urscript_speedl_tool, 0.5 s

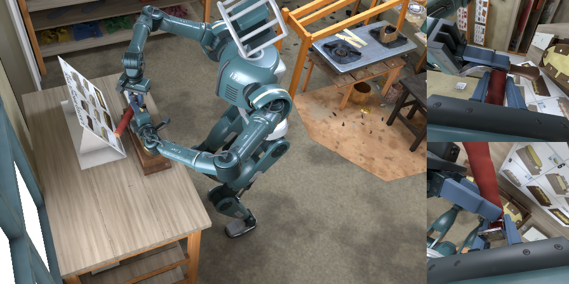R -224 1232 1214, 0 100 -2, -96 1 28, 25. L -231 1232 1182, -47 3 88, -1 100 -3, 31. Base. Camera 1476, 5 77 64, 100 -7 0

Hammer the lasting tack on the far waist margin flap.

speedl(in_tool([0.000, 0.000, -0.001, 0.00, 0.00, 0.00]), a=5) # right
rq_move(149) # right
speedl(in_tool([0.000, 0.000, 0.000, 0.00, 0.00, 0.00]), a=5) # left
rq_move(255) # left
set_base([0.000, 0.000, 0.000])
